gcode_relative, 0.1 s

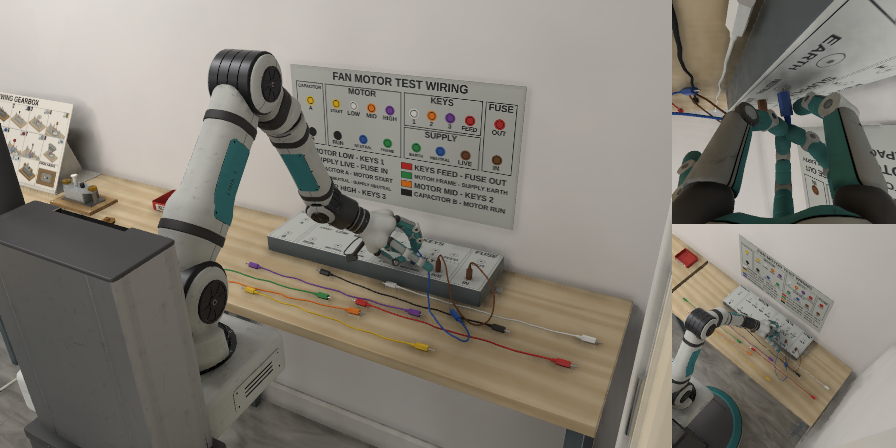R 659 -131 90, 51 -66 -55, 65 -13 75, 0, tips 0 -6 135, 29 -9 147, 6 5 135, -5 5 134, -110 -36 130. Base. Camera -489 -626 814, 75 47 -46, 50 -86 -5

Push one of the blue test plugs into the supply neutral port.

G91 G1 X-0.2 Y-0.4 Z-2.3 A0.3 B0.3 C0.0 S7.4
